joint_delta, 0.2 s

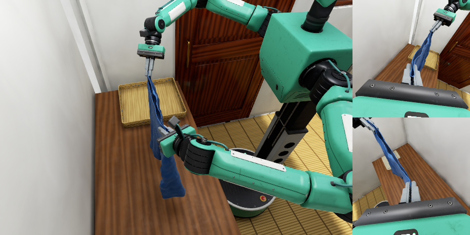R joints 105 30 -103 83 125 -45 148, 717 -18 1390, 22 68 -70, 95 -30 1, 3. L joints 89 67 -87 92 -39 46 -59, 679 302 1391, 40 -81 -42, -89 -45 1, 4. Torso joints 907. Base. Camera 693 741 1944, -9 -66 -75, -99 12 1

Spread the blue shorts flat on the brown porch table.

R502502498503498501502501 L500503500503499498500496 B500500500
